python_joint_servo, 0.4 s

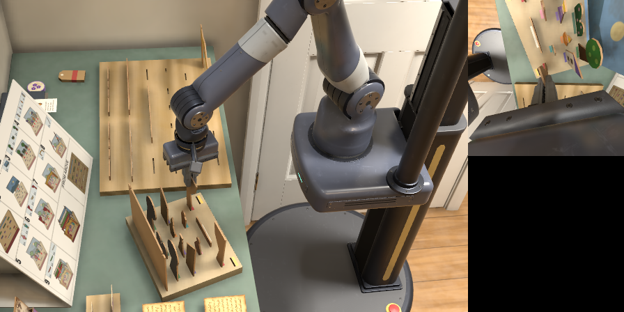R joints -20 32 95 0 53 92, 454 141 128, 0 0 -100, 95 30 0, 2. Torso joints 498. Base. Camera 561 1105 1283, -14 -66 -74, -99 14 6
arm.servo_j([-0.341, 0.557, 1.663, 0.002, 0.918, 1.602])
arm.gripper.move(0.002)
torso.move(0.498)
base.move(0.000, 0.000, 0.000)

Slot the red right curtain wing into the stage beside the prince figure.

arm.servo_j([-0.341, 0.583, 1.673, 0.001, 0.883, 1.593])
arm.gripper.move(0.004)
